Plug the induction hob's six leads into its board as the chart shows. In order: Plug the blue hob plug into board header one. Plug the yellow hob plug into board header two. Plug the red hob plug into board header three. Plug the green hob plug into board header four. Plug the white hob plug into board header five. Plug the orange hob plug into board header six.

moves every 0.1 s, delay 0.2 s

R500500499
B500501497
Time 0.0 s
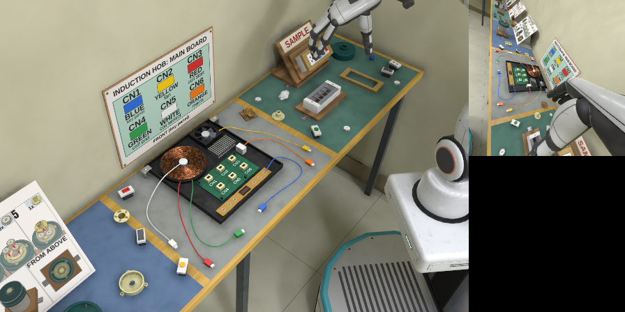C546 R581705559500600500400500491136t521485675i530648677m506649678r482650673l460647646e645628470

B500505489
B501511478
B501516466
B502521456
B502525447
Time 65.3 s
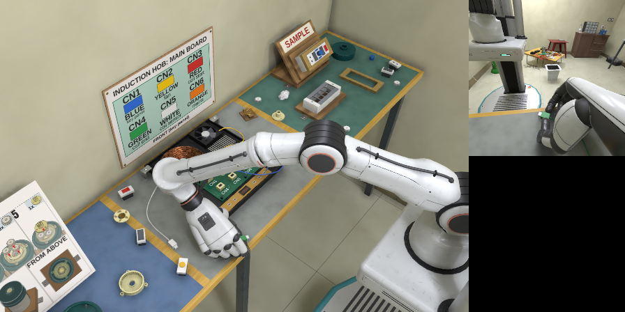C546 R506786444545587521541501409003t525547655i526582657m509561605r486557594l469556585e550687441

R502502500t501515492i503485491m500500495r500500496
Rm500500495r500500496l501501496
Rt501515493i503484492m500500495r500500496l501501497
R502500500m500500496r500501496l501501497
R502495501m500500496r500501496l500501497
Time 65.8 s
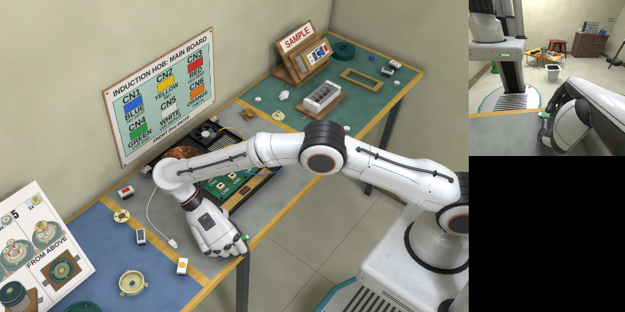C546 R506787444545587521541500409001t526549653i526581656m509562599r486557588l470557580e550688441

R501489501499501502500m500500496r500501496l500500497
R501479503497505507500t501514494i502486493m500500496r500501496l500501497
R501472506496509511500t501511495i502489494m500501496r499501496l500501497
R501469509495513516500t501513494i502487493m500501497r499501497l500501497
R500470511493515521500t502515494i503485492m500502498r499502498
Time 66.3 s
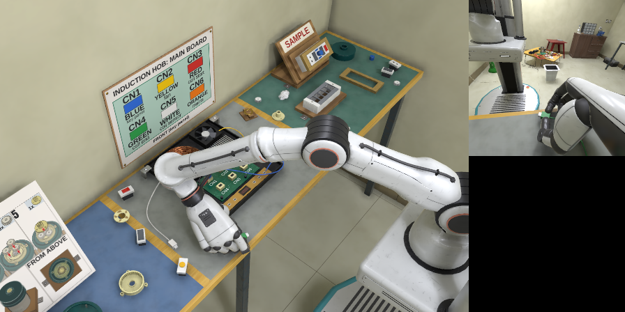C546 R505781445540590517537501407001t525549654i526581656m509562592r486558582l470559574e555677443

R500471515494516523500t502515493
R499474519496517523500m500501499r500502499
R499477522497517524500
R499481523498516524500
R498484525500516523500
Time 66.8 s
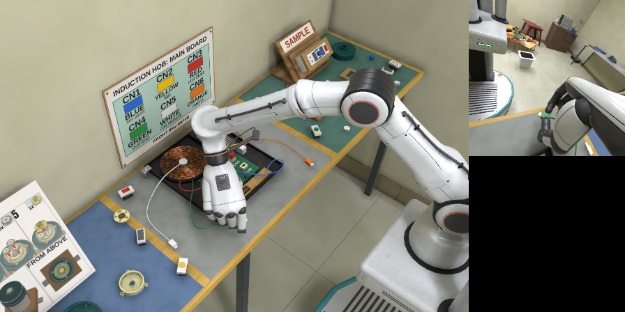C546 R503767451505600502508501400002t525550654i526581656m509564589r486560579l469559572e578651449

R496487526502516523500
R496492527503516524500
R496495527505517524500
R495499527507516522500
R495502525508515521500
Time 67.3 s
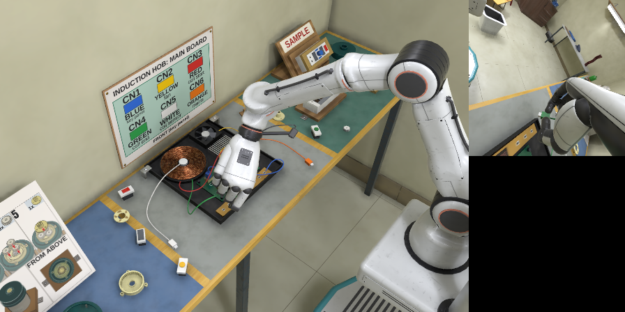C546 R498761466463593508477500403002t525550654i526581656m509564589r486561579l469559572e597639448

R495506523508515520500
R495508521509514519500
R495509517509512516500
R495510514509511514500
R494511513509511513500
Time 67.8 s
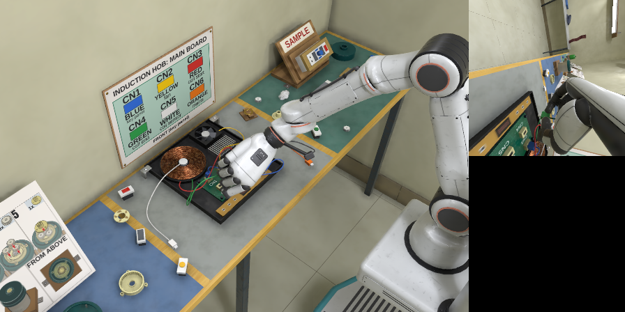C546 R493762480439571534451500413002t525550654i526581656m509564589r486561579l469559572e601637448

R493512512509510513500
R493514511508508510500
R493515510506506507500
R494511506503503505500
R496507503502501503500
